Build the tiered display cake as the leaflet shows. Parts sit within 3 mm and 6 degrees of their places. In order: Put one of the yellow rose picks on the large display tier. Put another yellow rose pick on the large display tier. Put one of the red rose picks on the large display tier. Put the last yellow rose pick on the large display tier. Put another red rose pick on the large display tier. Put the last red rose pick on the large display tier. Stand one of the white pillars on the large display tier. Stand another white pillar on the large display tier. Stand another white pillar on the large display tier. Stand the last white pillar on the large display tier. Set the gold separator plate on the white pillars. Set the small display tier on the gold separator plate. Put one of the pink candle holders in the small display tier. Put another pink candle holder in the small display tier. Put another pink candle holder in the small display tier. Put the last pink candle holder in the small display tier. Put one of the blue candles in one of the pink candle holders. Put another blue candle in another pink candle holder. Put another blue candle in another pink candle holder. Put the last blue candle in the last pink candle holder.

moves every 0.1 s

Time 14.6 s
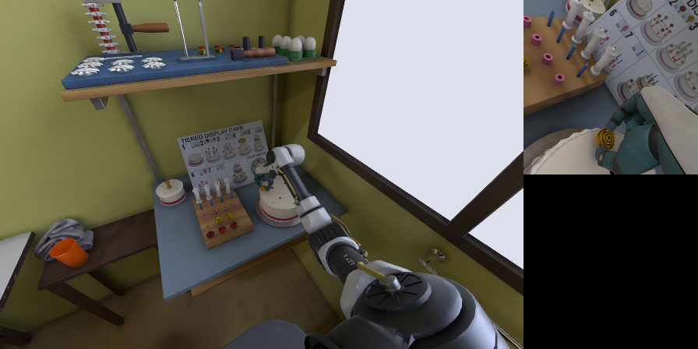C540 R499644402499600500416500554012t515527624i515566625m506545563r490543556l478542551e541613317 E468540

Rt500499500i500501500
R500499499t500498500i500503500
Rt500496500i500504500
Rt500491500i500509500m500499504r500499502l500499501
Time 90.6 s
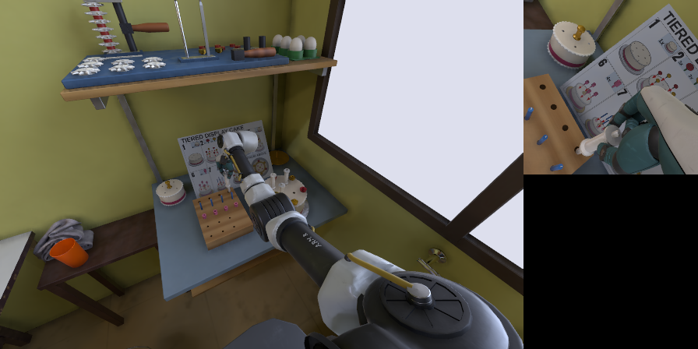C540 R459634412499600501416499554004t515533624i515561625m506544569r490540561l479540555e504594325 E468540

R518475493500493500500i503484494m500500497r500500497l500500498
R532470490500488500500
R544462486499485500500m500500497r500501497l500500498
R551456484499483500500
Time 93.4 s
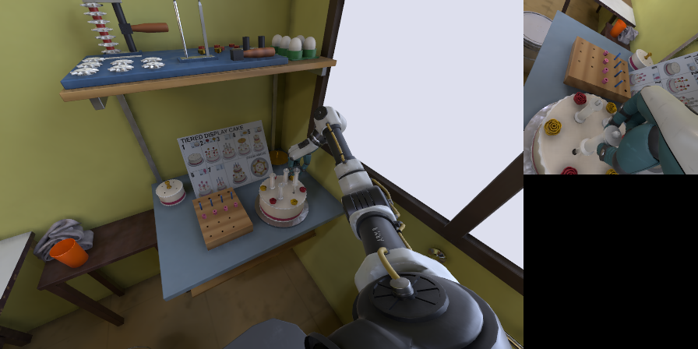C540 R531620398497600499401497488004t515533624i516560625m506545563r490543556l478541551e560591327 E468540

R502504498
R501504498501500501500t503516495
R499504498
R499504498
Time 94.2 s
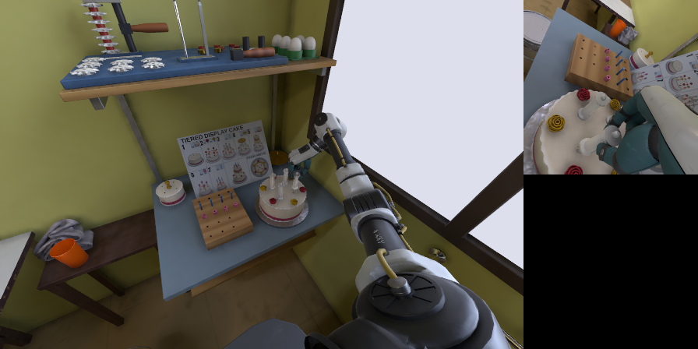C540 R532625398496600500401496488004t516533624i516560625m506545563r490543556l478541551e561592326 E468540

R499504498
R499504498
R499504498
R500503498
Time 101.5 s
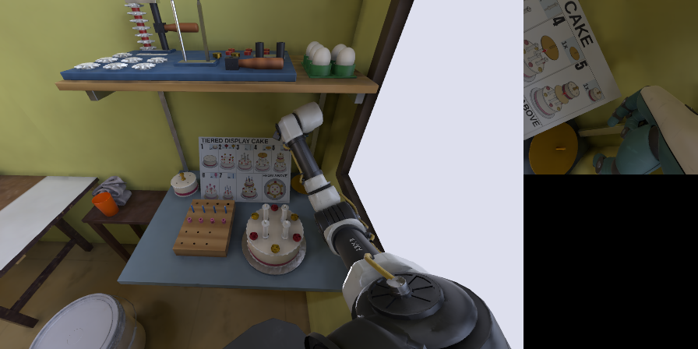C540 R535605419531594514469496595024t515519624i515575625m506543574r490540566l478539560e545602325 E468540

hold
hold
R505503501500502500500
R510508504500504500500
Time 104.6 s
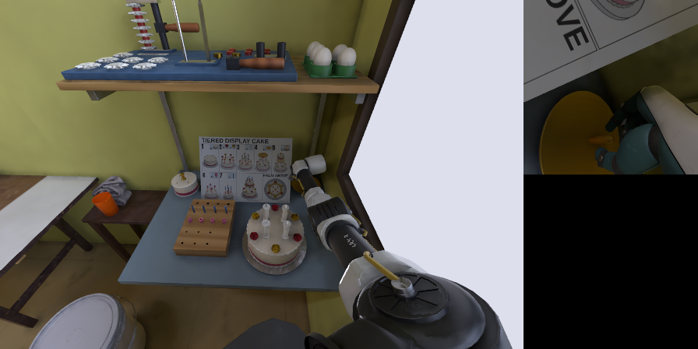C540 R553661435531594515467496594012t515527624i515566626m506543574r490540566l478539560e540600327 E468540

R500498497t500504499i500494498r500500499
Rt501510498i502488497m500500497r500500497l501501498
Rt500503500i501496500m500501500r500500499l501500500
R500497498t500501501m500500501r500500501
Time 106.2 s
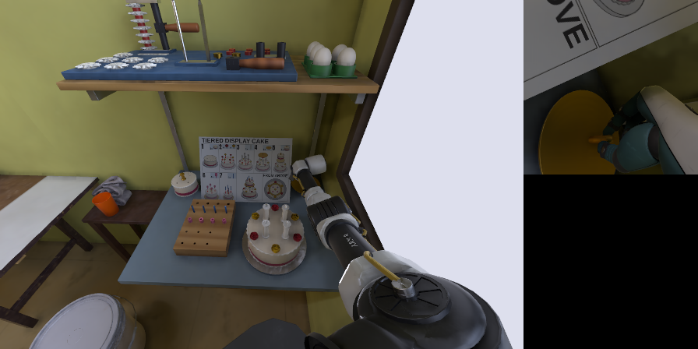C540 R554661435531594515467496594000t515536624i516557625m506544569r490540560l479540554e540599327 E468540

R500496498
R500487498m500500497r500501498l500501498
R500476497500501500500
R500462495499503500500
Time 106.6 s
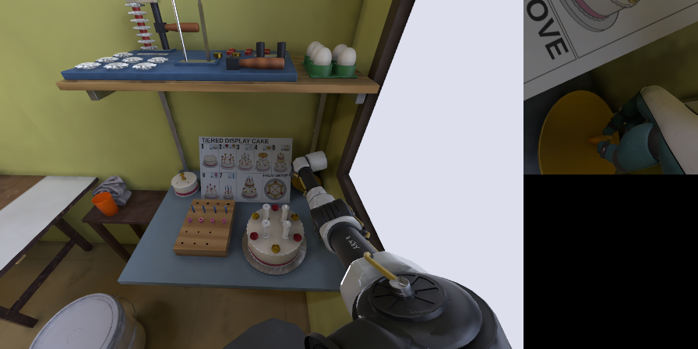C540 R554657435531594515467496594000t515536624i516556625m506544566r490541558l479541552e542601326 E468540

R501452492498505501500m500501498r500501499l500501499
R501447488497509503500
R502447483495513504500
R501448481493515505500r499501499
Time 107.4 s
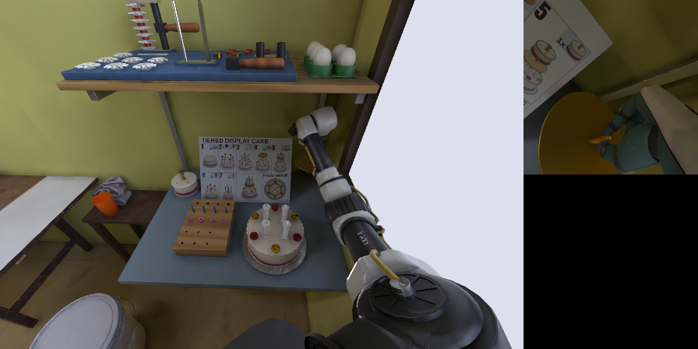C540 R551615420517598489496512599000t515536624i516556625m506545564r490542557l478542551e550596327 E468540

R470466475489493511500
R463478472489488510500
R460489469489485509500
R460499469490484508500
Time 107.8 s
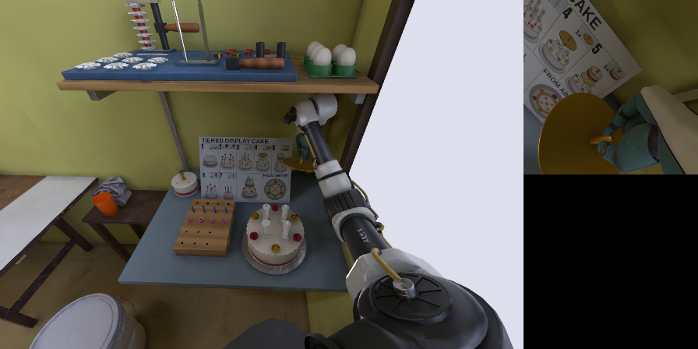C540 R537608410508597478479523595000t515536624i516556625m506545564r490542557l478542551e550594329 E468540

R463505471491485506500
R472510478493489504500
R483512486496493503500
R493507493
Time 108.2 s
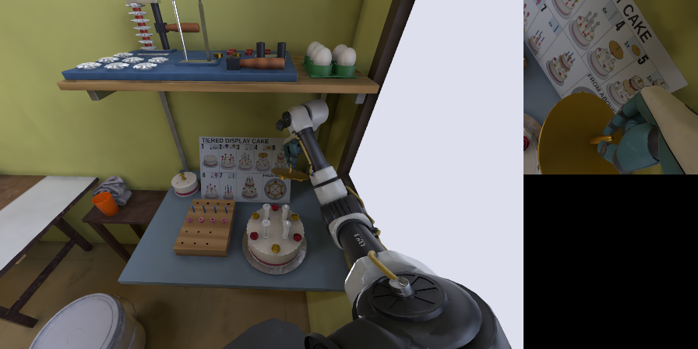C540 R526613400506595470462531587000t515536624i516556625m506545564r490542557l478542551e548598327 E468540

R498501497
hold
hold
R491495496503503498500
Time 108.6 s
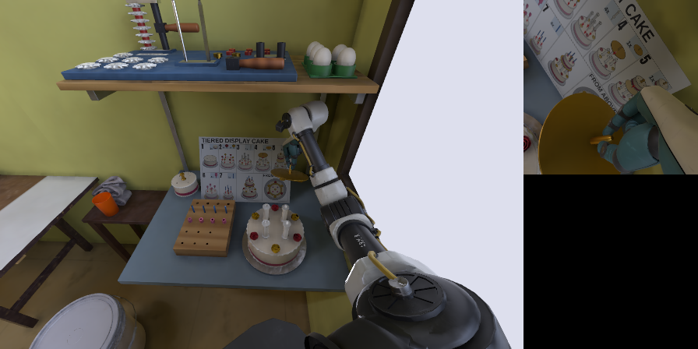C540 R525613400506595470463530588000t515536624i516556625m506545564r490542557l478542551e548599326 E468540

R482493492508505495500
R471494484514506492500
R466494474517505490500
R470494459517501489500
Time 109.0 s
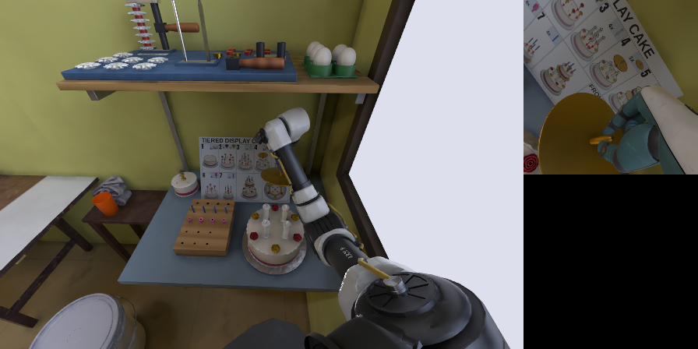C540 R514611393516598489472515595000t515536624i516556625m506545564r490542557l478542551e538608320 E468540

R478493447516497490500
R487494441513496492500
R493496439510496493500
R496498441508497494500
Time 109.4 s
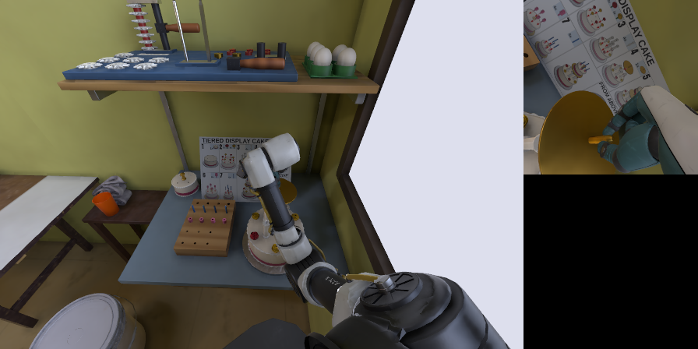C540 R510609370527596509468500595000t515536624i516556625m506545564r490542557l478542551e526623303 E468540

R497500444506497495500
R498504457504498496500
R499507472502499497500
R499506487
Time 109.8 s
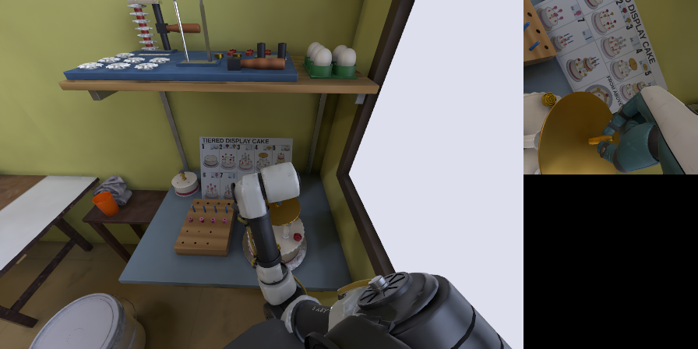C540 R510612355530594515466496594000t515536624i516556625m506545564r490542557l478542551e513630285 E468540

R499502496
hold
hold
hold
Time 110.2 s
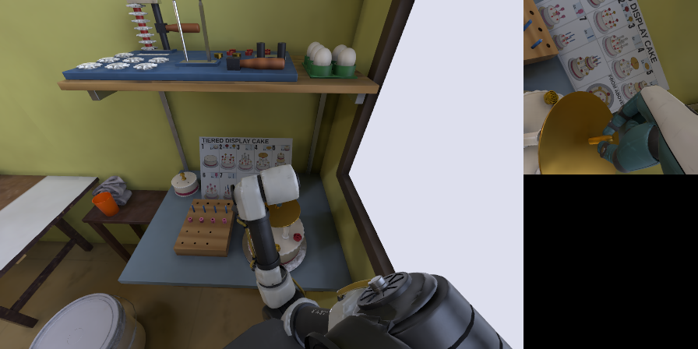C540 R509612354531594515466497594000t515536624i516556625m506545564r490542557l478542551e512631282 E468540

hold
hold
R498499499
hold
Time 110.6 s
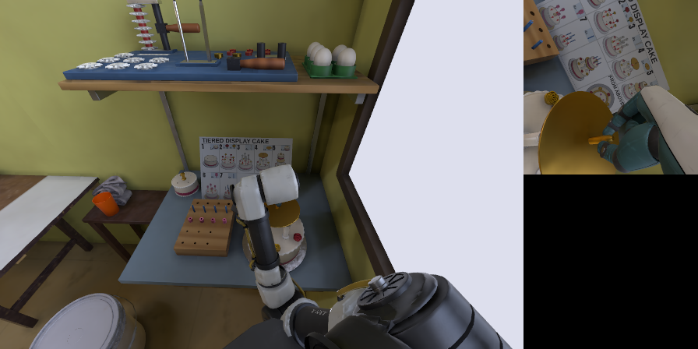C540 R509612355531594515466497594000t515536624i516556625m506545564r490542557l478542551e512631283 E468540

hold
hold
R500499499501500501500
R502501499502500503500
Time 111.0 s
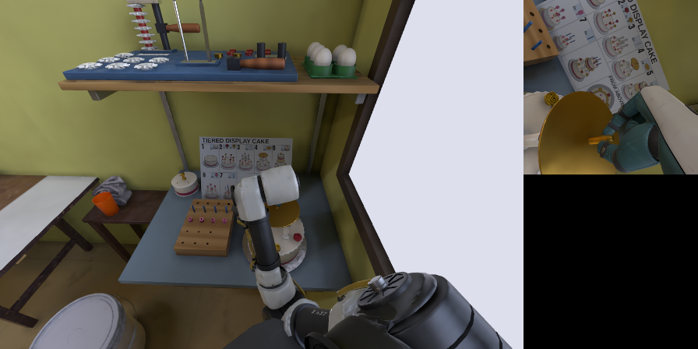C540 R509612355530594516466495594000t515536624i516556625m506545564r490542557l478542551e513631282 E468540

R502502498502500504500
R501503498
R500504499
R499505499
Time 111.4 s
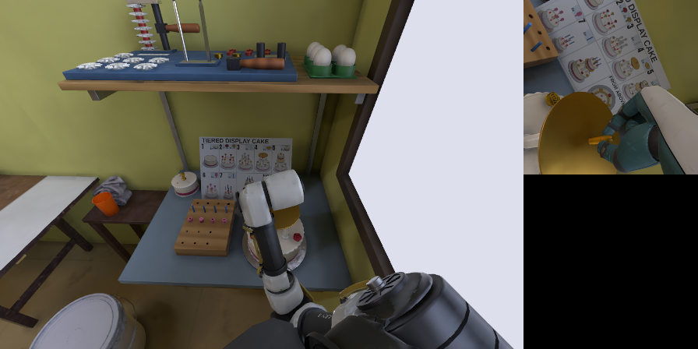C540 R510614355527595517466493594000t515536624i516556625m506545564r490542557l478542551e517632280 E468540

R498504499
R499498499
hold
hold
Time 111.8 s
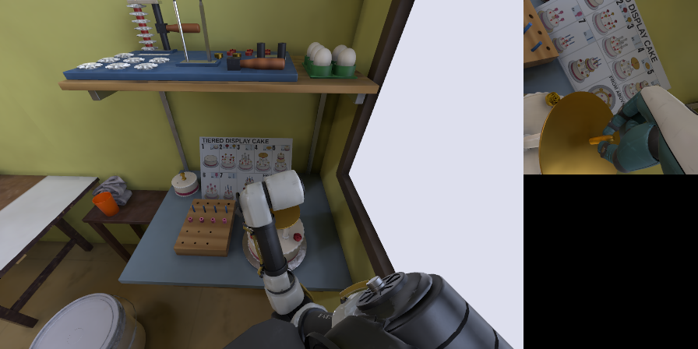C540 R510615355527595517466493594000t515536624i516556625m506545564r490542557l478542551e518632280 E468540

hold
hold
hold
R498493499
R498488500
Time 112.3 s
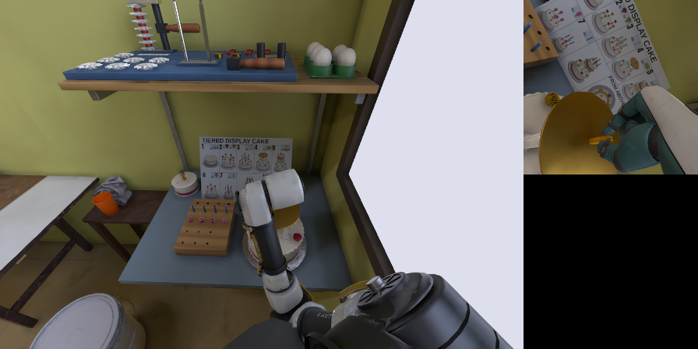C540 R510613355527595517466493594000t515536624i516556625m506545564r490542557l478542551e517632281 E468540

R498484505499500501500
R497485513497500501500
R496491527495499502500
R495498540493499504500
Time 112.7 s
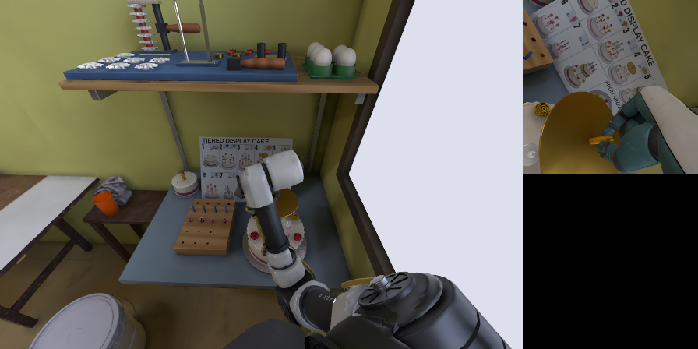C540 R509609363524596512465498594000t515536624i516556625m506545564r490542557l478542551e520628293 E468540

R496504547491499505500
R497508549489500505500
R500512548488500506500
R504515546487501507500
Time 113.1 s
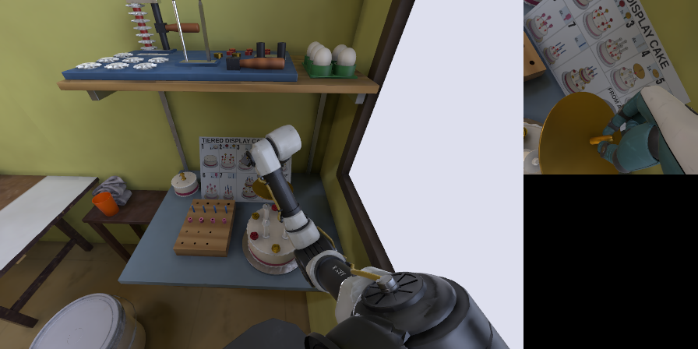C540 R508614383517598494465511593000t515536624i516556625m506545564r490542557l478542551e532619310 E468540

R508516539485502508500
R510515529485503508500
R508512515484504508500
R505509504484504509500t503507498
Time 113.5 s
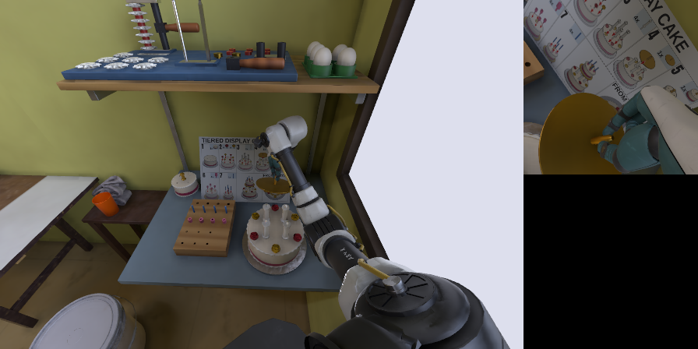C540 R511621392505595470467530590000t515536624i516556625m506545564r490542557l478542551e538609320 E468540

R501507495486503508500
R499508492489502505500
R498504493494501503500
R498500497t500507498
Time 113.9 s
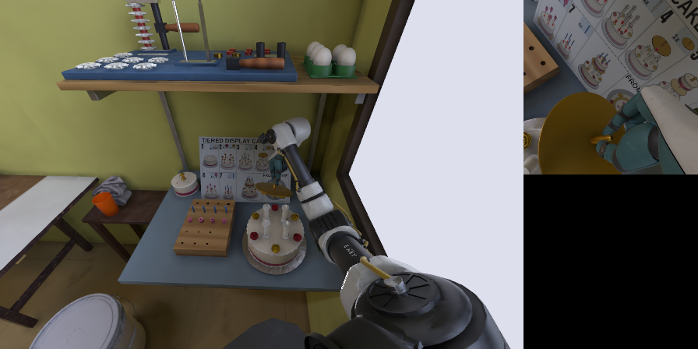C540 R511624390498590457467540586000t517536624i516556625m506545564r490542557l478542551e541607322 E468540

hold
hold
hold
hold
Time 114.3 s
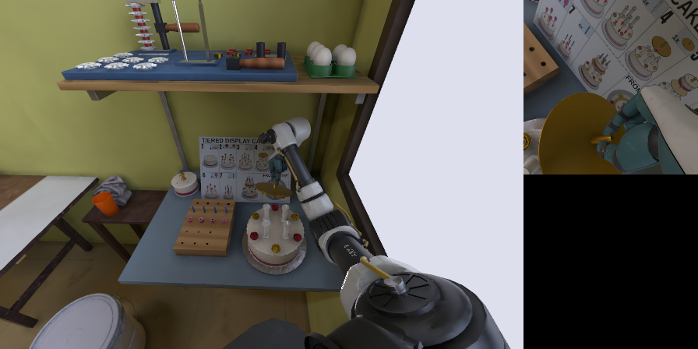C540 R511624390498591458467539586000t516536624i516556625m506545564r490542557l478542551e541607322 E468540

R501498498
hold
hold
R500498499
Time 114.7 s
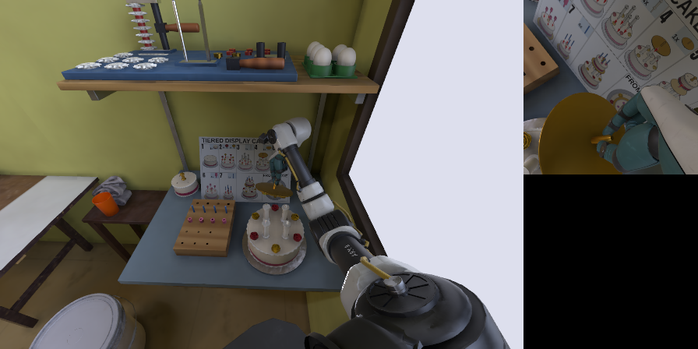C540 R511624390498591458467539586000t516536624i516556625m506545564r490542557l478542551e542607322 E468540

hold
hold
R497493496507499496500
R493488494514497492500
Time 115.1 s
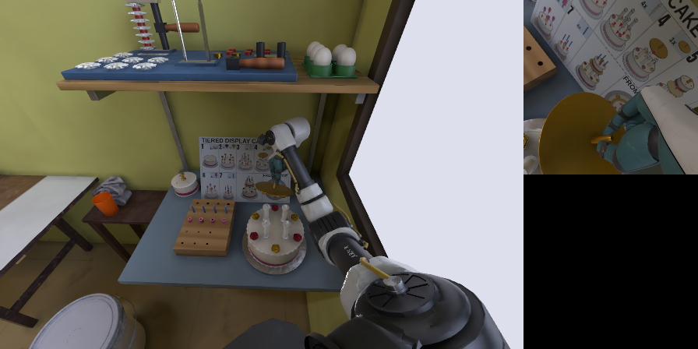C540 R510623390502593464467535588000t516536624i516556625m506545564r490542557l478542551e541608321 E468540

R490483490518497490500
R489480487519498489500
R490477476519498489500
R492476465518499489500
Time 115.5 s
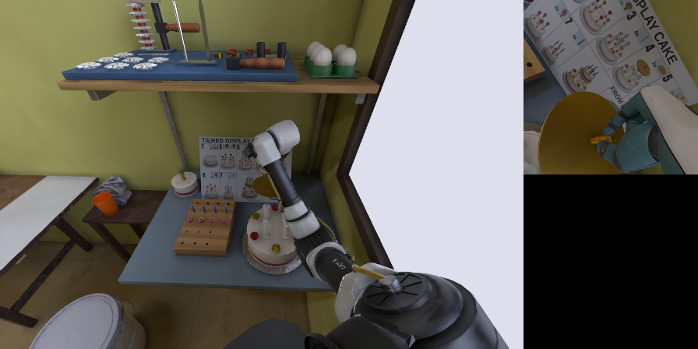C540 R507615384517598491468514594000t516536624i516556625m506545564r490542557l478542551e533615314 E468540

R497480454516499490500t499507498i501492497
R501486447514498492500
R504493445511497493500
R504498447509497494500
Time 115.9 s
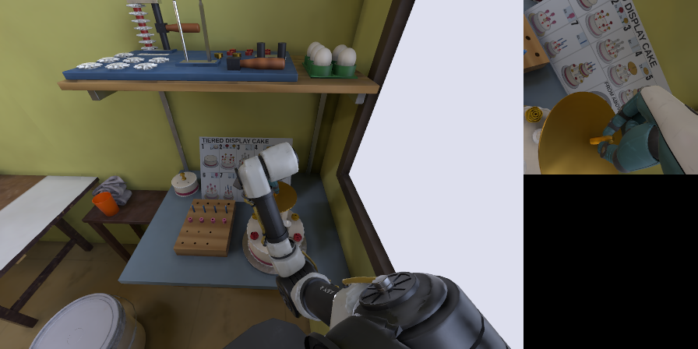C540 R508610364528595511466499594000t515535624i516556625m506545564r490542557l478542551e521626297 E468540

R504503459506498495500
R502505473503499497500
R501504488
R500501496
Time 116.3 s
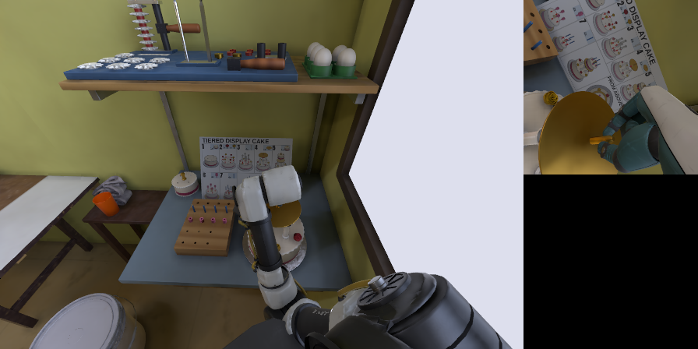C540 R510612355530594516465495593000t515535624i516556625m506545564r490542557l478542551e513631283 E468540

hold
hold
hold
hold
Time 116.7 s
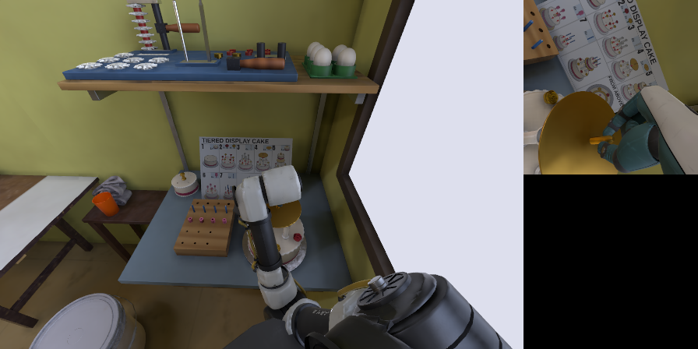C540 R510612354530594516465496593000t515535624i516556625m506545564r490542557l478542551e513631282 E468540

R497499499
Rt502508498i501494498
hold
hold
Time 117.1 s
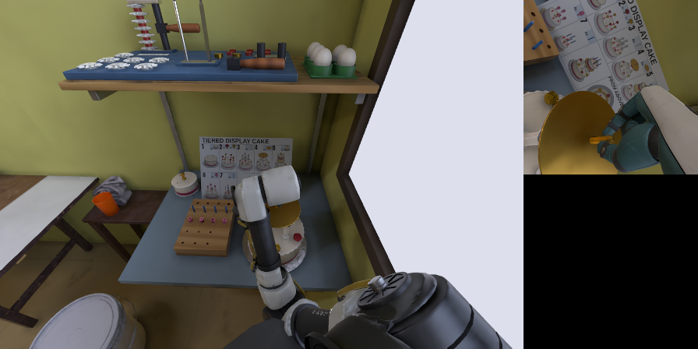C540 R509612354531594516465496593000t515536624i516556625m506545564r490542557l478542551e513631282 E468540

R499500499499500501500
R500502500497500504500
R501503501496500504500
R501503500
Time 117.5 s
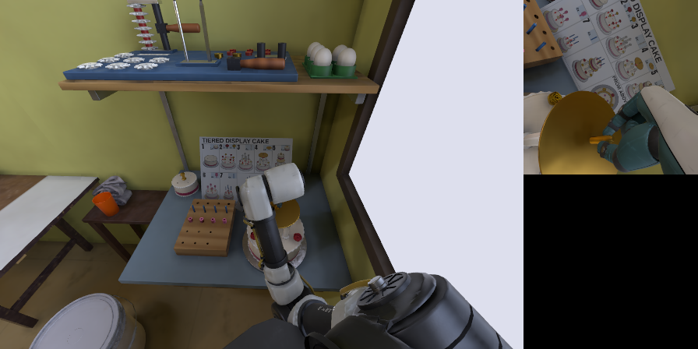C540 R510614355527596512465498594000t516536624i516556625m506545564r490542557l478542551e518631285 E468540

R499504499499500501500
R498504498
R498504499
R499498499
